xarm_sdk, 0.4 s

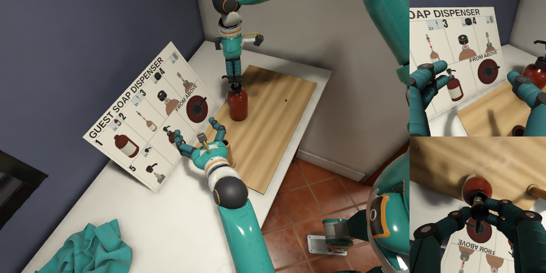R 445 -457 215, -1 5 -100, 3 100 5, 15, tips 0 -16 145, 12 17 146, -12 16 146. L 563 -270 208, 41 -88 -24, -91 -42 -1, 84, tips 0 51 145, 12 -50 147, -12 -50 147. Base. Camera 431 97 765, 16 -51 -84, -98 -3 -17
right.set_servo_cartesian([445.3, -457.3, 215.2, 177.3, -0.7, 178.1])
right.set_gripper_position(101)
right.move_thumb(0.0, -15.8, 144.5)
right.move_index(11.5, 16.7, 145.9)
right.move_middle(-11.5, 15.9, 145.9)
left.set_servo_cartesian([562.6, -269.5, 207.6, -177.5, -75.9, -67.6])
left.set_gripper_position(569)
left.move_thumb(0.0, 51.4, 145.5)
left.move_index(11.5, -50.2, 146.5)
left.move_middle(-11.5, -50.1, 146.6)
base.move(0.0, 0.0, 0.0)

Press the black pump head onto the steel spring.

right.set_servo_cartesian([445.3, -457.3, 216.9, 177.4, -0.8, 178.1])
right.set_gripper_position(0)
right.move_thumb(0.0, 9.0, 132.5)
right.move_index(11.5, -2.7, 138.5)
right.move_middle(-11.5, -3.3, 137.8)
left.set_servo_cartesian([563.0, -269.8, 208.2, -177.3, -75.9, -67.7])
left.set_gripper_position(576)
left.move_thumb(0.0, 52.4, 145.4)
left.move_index(11.5, -51.1, 146.5)
left.move_middle(-11.5, -51.1, 146.5)
base.move(-0.2, 0.0, 0.0)
